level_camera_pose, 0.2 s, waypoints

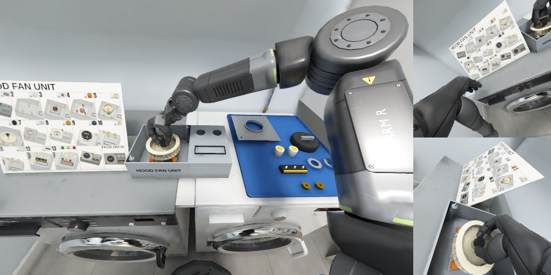R -143 354 363, 0 100 -1, -92 0 38, 18, tips 15 30 124, 24 62 126, 6 63 125, -10 43 56, -22 42 51. L -488 241 25, 0 100 0, 25 0 -97, 96, tips 15 12 123, 21 -106 124, 4 -106 125, -13 -107 122, -28 -104 102. Base. Head -20 35. Camera 445, 3 67 74, 100 -5 0
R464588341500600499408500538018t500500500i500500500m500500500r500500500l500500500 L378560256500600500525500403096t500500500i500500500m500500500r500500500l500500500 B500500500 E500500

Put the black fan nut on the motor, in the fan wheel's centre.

R464589341501600499425501566003t503518495i498490497m500492497
